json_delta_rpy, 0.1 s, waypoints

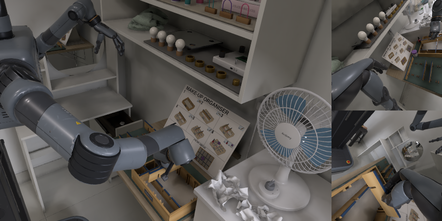R 516 -224 921, 31 18 -93, -38 93 6, 0, tips 17 38 123, 24 54 124, 6 53 125, -14 42 56. L 430 302 1213, 0 0 -100, -92 39 0, 96, tips 17 13 122, 29 -106 123, 6 -107 125, -18 -107 121. Base. Camera 178 -911 1669, 36 76 -54, 92 -39 6

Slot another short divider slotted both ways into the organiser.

{"right": {"position": {"x": 14.5, "y": -32.3, "z": -14.0}, "rotation": {"roll": 2.1, "pitch": -1.7, "yaw": -9.7}, "grip": 0.01, "thumb": {"thumb_x": 2.9, "thumb_y": 23.0, "thumb_z": -10.0}, "index": {"index_x": -1.1, "index_y": -11.5, "index_z": -5.1}, "middle": {"middle_x": 0.0, "middle_y": -13.1, "middle_z": -7.5}, "ring": {"ring_x": 0.1, "ring_y": 0.0, "ring_z": -0.1}}, "left": {"position": {"x": -0.2, "y": 0.1, "z": 0.1}, "rotation": {"roll": -0.1, "pitch": 0.0, "yaw": 0.7}}, "base": {"forward": -0.1, "left": 0.0, "turn_left": 0.0}}
